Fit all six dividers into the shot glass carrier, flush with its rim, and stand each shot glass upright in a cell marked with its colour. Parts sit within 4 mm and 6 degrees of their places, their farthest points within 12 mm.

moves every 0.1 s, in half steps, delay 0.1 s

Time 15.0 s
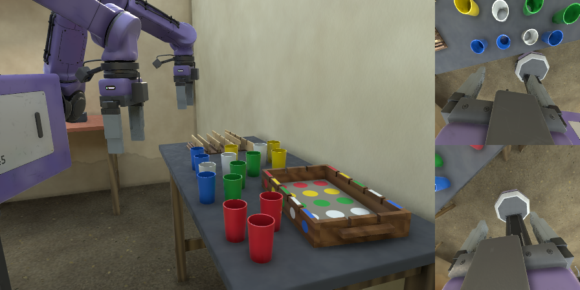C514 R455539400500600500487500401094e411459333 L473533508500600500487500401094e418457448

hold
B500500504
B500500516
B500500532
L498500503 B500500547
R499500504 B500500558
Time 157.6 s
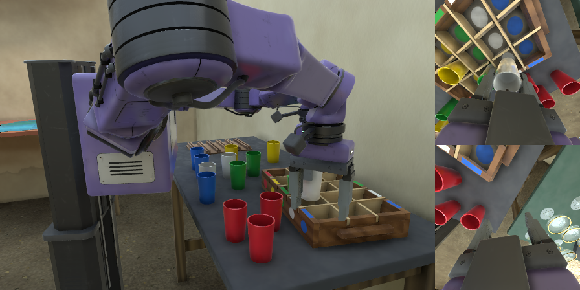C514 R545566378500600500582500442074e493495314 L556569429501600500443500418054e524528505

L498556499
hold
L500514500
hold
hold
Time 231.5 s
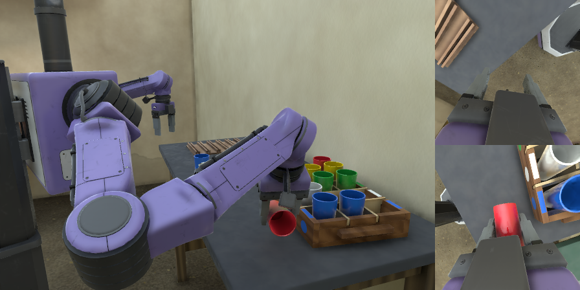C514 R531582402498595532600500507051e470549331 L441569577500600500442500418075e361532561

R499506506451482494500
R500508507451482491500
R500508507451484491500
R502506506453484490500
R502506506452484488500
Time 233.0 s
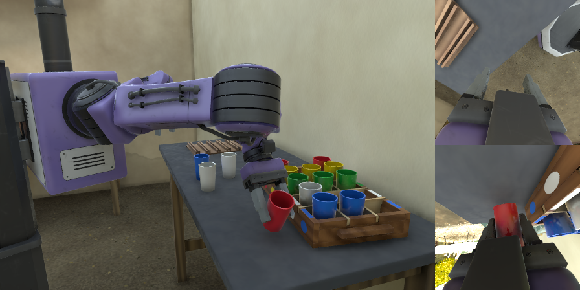C514 R533584406525578442591500540051e512513359 L441569577500600500442500418075e361532561

R505498514456482478500
R505496514459484478500e524454624
R504496512466486480500e514460614
R503496508477490485500
R502496503486494491500
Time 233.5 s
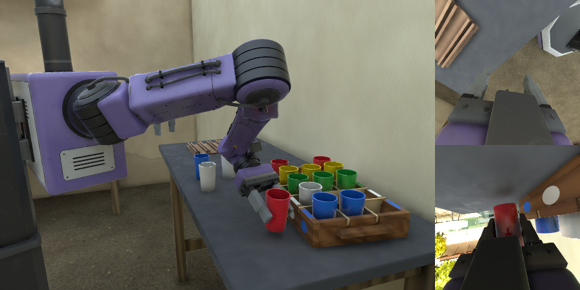C514 R534584409543553427586500551051e518504382 L441569577500600500442500418075e361532561

R501498502
hold
hold
hold
R500516500
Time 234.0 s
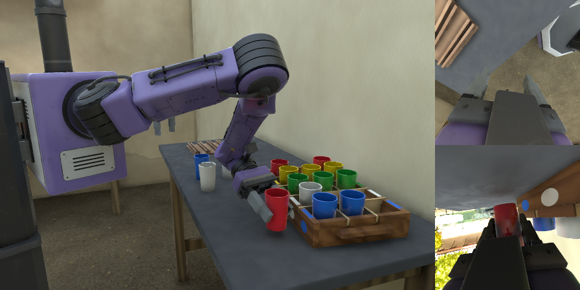C514 R534583409547547425585500553051e519502389 L441569577500600500442500418075e361532561

R500532500
R500540500
R500536500
hold
hold
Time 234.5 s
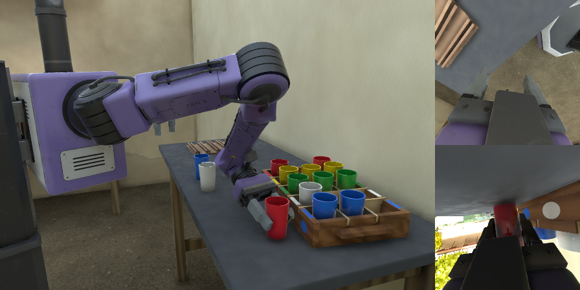C514 R534589410547547425585500553051e520505391 L441569577500600500442500418075e361532561

hold
R499504498
hold
hold
R499504498500500500524
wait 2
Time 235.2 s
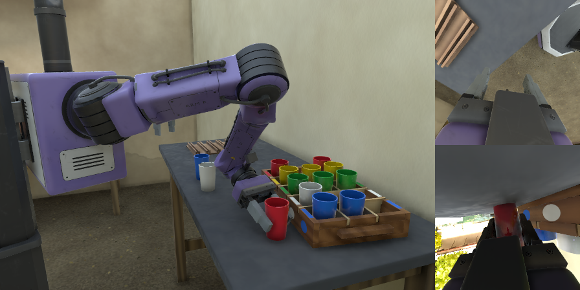C514 R534590410547547425585500553059e520506391 L441569577500600500442500418075e361532561

hold
R498486501
R496462505e495476489
R494430509e488454484
R491398514501502502500e475420489
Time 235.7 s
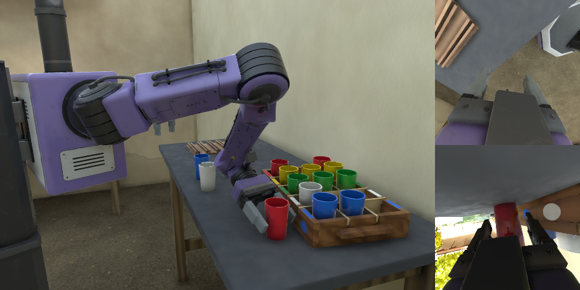C514 R534588410547547425585500553075e519505391 L441569577500600500442500418075e361532561

R491392514508506504500e467410482
R490414510516514508500e470430462
R492446503525522514500
R495478496532528516500
R496494495535530517500
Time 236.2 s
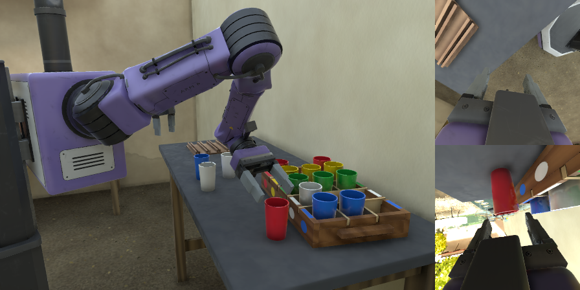C514 R532571412541554426587500548075e515492385 L441569577500600500442500418075e361532561

R498502497537530517500
R496504498538530514500
R497504500539530513500
R499504498540530510500
R499504498540530510500
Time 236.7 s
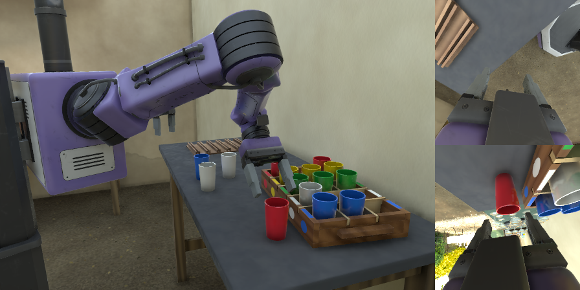C514 R531571411520575436595500530075e512496370 L441569577500600500442500418075e361532561

R500504500540530508500e478552427
R498502501540530508500
R500502503541530505500
R501502502541530502500
R501502502540530500500
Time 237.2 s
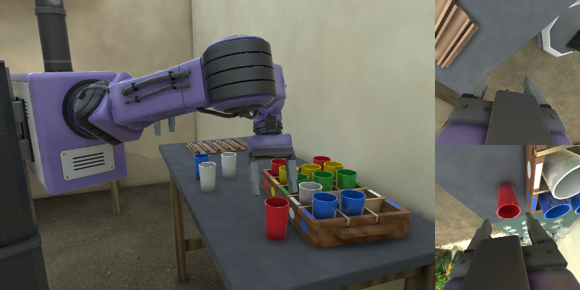C514 R531571411504590457600500509075e508506355 L441569577500600500442500418075e361532561

R501502502542530499500
R502500503542530499500
R504500502540530498500
R505498504536528496500
R504500502531524495500e459568468
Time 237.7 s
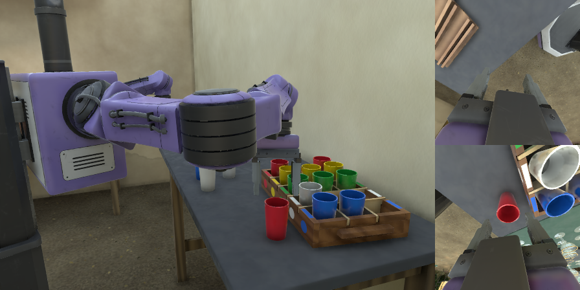C514 R532572412498599484599500489075e500522343 L441569577500600500442500418075e361532561

R504498502524516495500
R502500499513510498500
hold
R500500500
hold
